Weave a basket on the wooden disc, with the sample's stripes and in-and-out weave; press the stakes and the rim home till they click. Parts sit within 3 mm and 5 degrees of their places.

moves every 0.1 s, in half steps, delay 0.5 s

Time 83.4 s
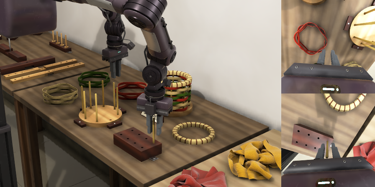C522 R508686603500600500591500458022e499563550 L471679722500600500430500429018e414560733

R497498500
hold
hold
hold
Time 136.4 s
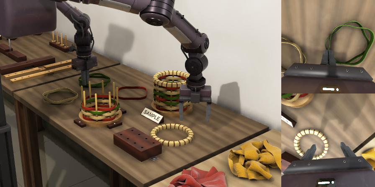C522 R545687638500600500599500488084e508572591 L431696755500600500576500564002e380571747

L506416444e492466504
L511432425
L513454409
L515474400
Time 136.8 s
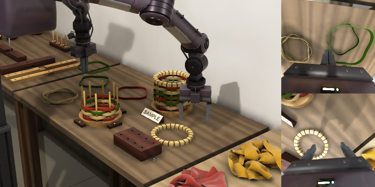C522 R545687638500600500599500488084e508571591 L432677753501600500576499565002e373559751

L515488397
L516496396e557506492
L515500394
L513500396
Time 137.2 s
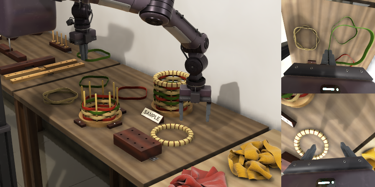C522 R545687638500600500599500488084e508571591 L434661738500600500576499565002e371554751

L513500396
L515498394
L515498394e581514465
L515498397
